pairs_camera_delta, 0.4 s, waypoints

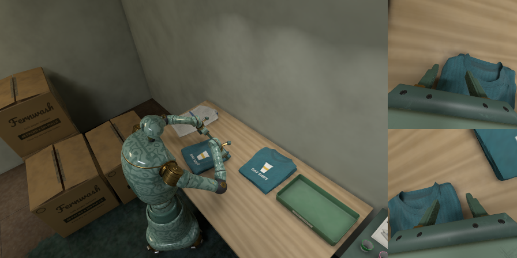R 233 194 1758, 45 43 78, 45 64 -62, 64. L 124 53 1937, 54 55 64, 43 47 -77, 64. Base. Camera 1428, -14 -73 -67

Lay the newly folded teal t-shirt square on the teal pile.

R: position x=+7 y=+31 z=+33 rotation rx=+0.0 ry=+0.0 rz=+0.0 | L: position x=+6 y=+33 z=+31 rotation rx=+0.1 ry=+0.4 rz=+0.4 | base forward=+0 left=+0 turn_left=+0.0
